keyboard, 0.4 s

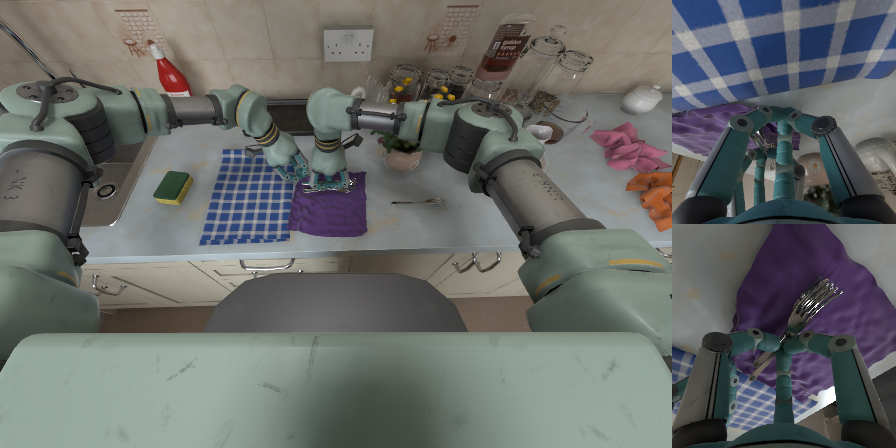R -18 550 440, 0 100 0, 8 0 -100, 3, tips 0 -13 132, 6 5 133, -7 4 133. L -103 552 486, 37 92 7, -36 8 93, 0, tips 0 5 148, 7 -4 147, -6 -2 148. Base. Head 0 60. Camera 1486, 0 87 50, 100 0 0

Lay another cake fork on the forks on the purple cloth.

R> f5 s2 x3 thumb 0 0 -1 middle 0 1 0 L> z57
